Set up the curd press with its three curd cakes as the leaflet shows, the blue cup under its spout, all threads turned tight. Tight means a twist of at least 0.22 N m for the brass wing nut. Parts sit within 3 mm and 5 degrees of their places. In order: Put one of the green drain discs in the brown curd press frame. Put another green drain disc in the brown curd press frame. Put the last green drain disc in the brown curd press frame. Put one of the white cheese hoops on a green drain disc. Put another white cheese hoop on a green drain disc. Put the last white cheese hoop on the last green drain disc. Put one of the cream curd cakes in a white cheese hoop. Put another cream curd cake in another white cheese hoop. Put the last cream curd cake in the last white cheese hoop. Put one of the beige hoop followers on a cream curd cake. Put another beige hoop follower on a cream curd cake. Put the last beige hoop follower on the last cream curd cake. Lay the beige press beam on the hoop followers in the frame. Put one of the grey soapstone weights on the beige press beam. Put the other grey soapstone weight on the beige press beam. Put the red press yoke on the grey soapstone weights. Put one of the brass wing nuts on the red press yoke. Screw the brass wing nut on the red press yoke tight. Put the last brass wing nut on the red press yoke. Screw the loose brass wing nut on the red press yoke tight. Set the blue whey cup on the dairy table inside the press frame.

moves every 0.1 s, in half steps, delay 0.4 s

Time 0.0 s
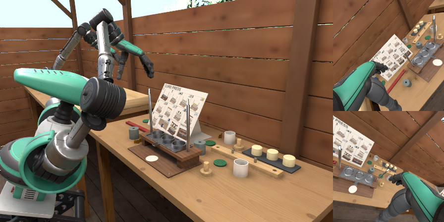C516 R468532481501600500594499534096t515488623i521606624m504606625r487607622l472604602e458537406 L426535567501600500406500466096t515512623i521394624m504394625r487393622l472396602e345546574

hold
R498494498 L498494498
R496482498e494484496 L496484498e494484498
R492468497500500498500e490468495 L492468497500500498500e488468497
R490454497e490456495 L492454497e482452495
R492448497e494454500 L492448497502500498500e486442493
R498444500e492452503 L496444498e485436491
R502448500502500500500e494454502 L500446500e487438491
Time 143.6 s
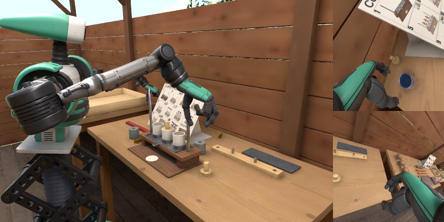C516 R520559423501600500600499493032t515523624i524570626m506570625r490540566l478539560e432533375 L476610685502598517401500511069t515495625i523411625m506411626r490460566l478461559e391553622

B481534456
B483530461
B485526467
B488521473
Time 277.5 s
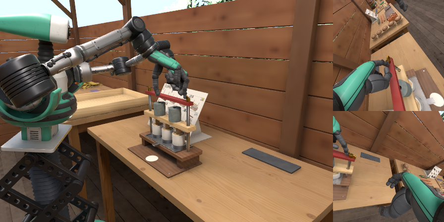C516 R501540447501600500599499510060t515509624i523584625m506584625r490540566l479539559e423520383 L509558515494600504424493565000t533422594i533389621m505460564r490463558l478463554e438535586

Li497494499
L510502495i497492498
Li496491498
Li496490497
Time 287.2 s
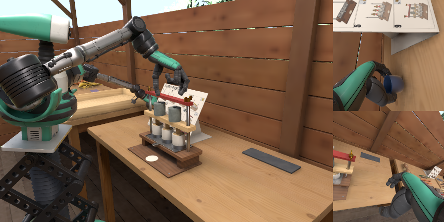C516 R501540447501600500599499510060t515509624i523584625m506584625r490540566l479539559e423520383 L474622678515587547405500530045t515484624i523424625m506424625r490460560l479460554e378546626

L501384490500508500500r499499499l500499498
L502388474500508500500
L503392458500506500500
L504404438500506500500r500499499
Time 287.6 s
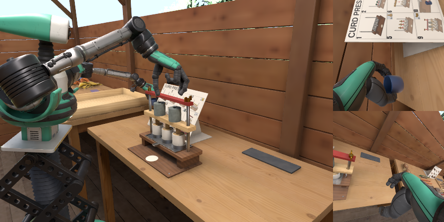C516 R501540447501600500599499510060t515509624i523584625m506584625r490540566l479539559e423520383 L474602678516587547405501531045t515484624i523425625m506424625r490459557l479460553e373542626

L503418420498506502500
L506432405498508502500e480498499
L505444399500508500500e484500499
L507452393500508500500e488502501
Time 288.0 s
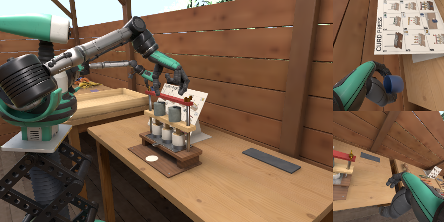C516 R501540447501600500599499510060t515509624i523584625m506584625r490540566l479539559e423520383 L475578670519586547407501536045t515484624i523425625m506424625r490458556l478459551e367538626

L507454391498508500500
L507456391498508500500
L507458391498508500500
L509456391500510500500
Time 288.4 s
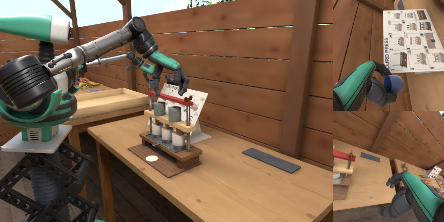C516 R501540447501600500599499510060t515509624i523584625m506584625r490540566l479539559e423521383 L475567653520586546408500540045t515484624i523425625m506424625r490458556l478459551e364537626

L507454391500510500500
L507454393498510500500
L507454393498508500500
L507456391498510502500
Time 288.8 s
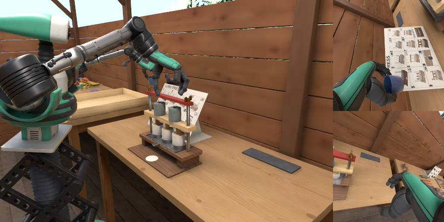C516 R501540447501600500599499510060t515509624i523584625m506584625r490540566l479539559e423520383 L476558631523586545411501545045t515484624i523425625m506424625r490458556l478459551e364537626

L507454391500510502500
L505456391500510500500
L505458391500510500500e568488495
L503464390500512500500e570484491
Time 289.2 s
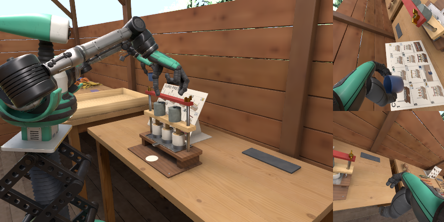C516 R501540447501600500599499510060t515509624i523584625m506584625r490540566l479539559e423520383 L478547606526587543414500551045t515484624i523425625m506424625r490458556l478459551e373536626

L499470388500512500500e571482485
L494484386500512500500e569488483
L492490384498512500500e567484480
L488504385498512500500e567488476
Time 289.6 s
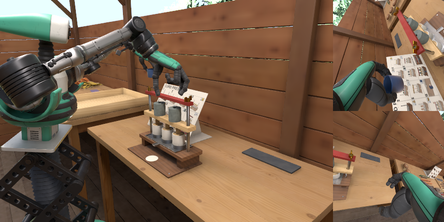C516 R501540447501600500599499510060t515509624i523584625m506584625r490540566l479539559e423520383 L478540587528587541418500557045t515484624i523425625m506424625r490458556l478459551e383535625

L484514387500514500500e561488476
L481530391500514500500
L483542395500514500500
L483556401498512500500
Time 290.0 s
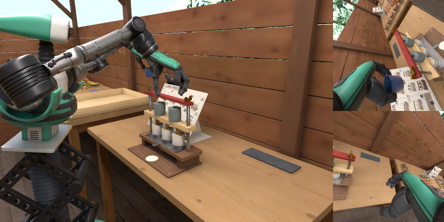C516 R502540447501600500599499510060t515509624i523584625m506584625r490540566l479539559e423520383 L477537560532587538423500564045t515484624i523425625m506424625r490458556l478459551e400531620

L486570409498512500500
L489580419498514500500
L491588428500514500500
L492596436500512500500e532530476
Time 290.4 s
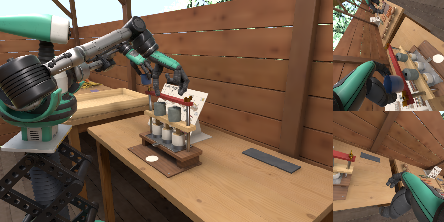C516 R501540447501600500599499510060t515509624i523584625m506584625r490540566l479539559e423521383 L473545539536586535429500571045t515484624i523425625m506424625r490458556l478459551e412531614

L492600440500512500500
L494600444498512500500
L494604446498510500500
L495604452500510500500
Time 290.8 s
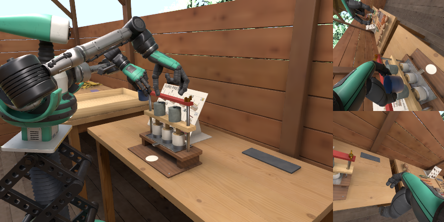C516 R501540447501600500599499510060t515509624i523584625m506584625r490540566l479539559e423520383 L471563524538587532436500577045t515484624i523425625m506424625r490458556l478459551e421537609

L495608460500510500500e517550477
L498612470500510498500e507550484
L498614476500508498500
L497590486500506500500
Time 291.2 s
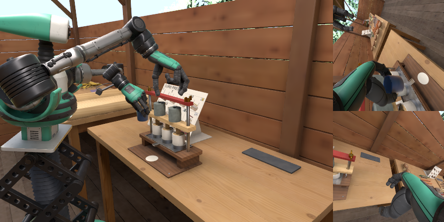C516 R501540447501600500599499510060t515509624i523584625m506584625r490540566l479539559e423520383 L470584512540587529442500581045t515484624i523425625m506424625r490458556l478459551e426547603

L498548494
hold
hold
hold
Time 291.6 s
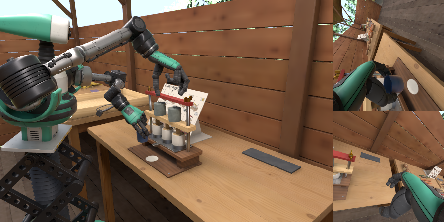C516 R501540447501600500599499510060t515509624i523584625m506584625r490540566l479539559e423521383 L470604507542587527446500584045t515484624i523425625m506424625r490458556l478459551e428554600

hold
hold
L502498502
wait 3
L500540498500502500500
